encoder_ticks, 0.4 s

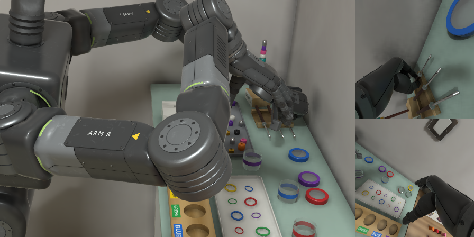R joints 112 35 -73 114 -106 101 -105, 471 -99 1054, 0 0 -100, 100 0 0, 96, tips 15 -12 123, 21 106 124, 4 106 125, -13 107 122, -28 104 102. L joints 99 32 -121 65 45 -60 48, 687 379 782, -2 64 -77, -100 -3 0, 0, tips 15 -36 124, 17 -54 126, 6 -44 71, -10 -40 62, -21 -40 56. Torso joints 204. Base. Camera 235 -1071 1584, 8 87 -48, 100 -7 4
3320,2449,1221,3347,846,3194,850,96,15,-12,123,21,106,124,4,106,125,-13,107,122,-28,104,102,3174,2407,671,2786,2564,1367,2591,0,15,-36,124,17,-54,126,6,-44,71,-10,-40,62,-21,-40,56,204,0,0,2048

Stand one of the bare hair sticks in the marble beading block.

3320,2449,1221,3348,846,3194,850,96,15,-12,123,21,106,124,4,106,125,-13,107,122,-28,104,102,3184,2412,674,2794,2568,1361,2584,0,16,-42,122,18,-48,123,6,-44,66,-10,-41,59,-21,-40,54,204,0,0,2048
